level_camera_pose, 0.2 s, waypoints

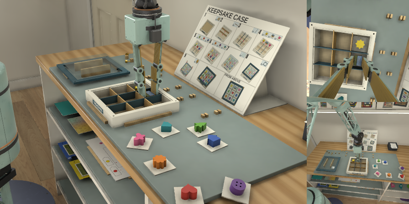R -18 485 1144, 1 100 0, 88 -1 48, 33. Base. Camera 546, 0 43 91, 100 0 0
R495621536501600500588499548033 B500500500

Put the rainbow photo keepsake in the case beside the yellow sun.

R495615536500600500588500548033
